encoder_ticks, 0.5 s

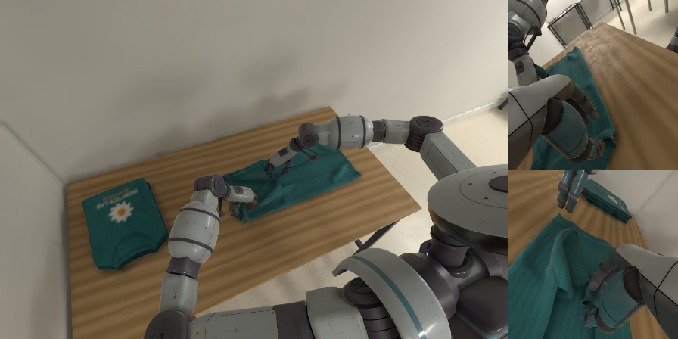R joints 103 29 -93 92 90 -46 -21, 717 78 49, 0 0 -100, 19 98 0, 37, tips 21 29 153, 30 86 155, 6 86 154. L joints 62 67 -41 110 103 -73 -60, 582 312 87, 1 0 -100, -1 100 0, 37, tips 21 -29 153, 30 -86 155, 6 -86 155. Torso joints 447. Base. Camera 99 501 1080, 53 -26 -81, -40 -92 3
3220,2382,992,3095,3075,1526,1807,37,21,29,153,30,86,155,6,86,154,2751,2809,1584,3295,3215,1218,1367,37,21,-29,153,30,-86,155,6,-86,155,447,0,0,2048

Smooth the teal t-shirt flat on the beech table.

3202,2366,998,3053,3145,1502,1669,37,21,29,153,30,86,155,6,86,154,2750,2808,1583,3294,3215,1219,1367,37,21,-29,153,30,-86,155,6,-87,154,448,0,0,2048
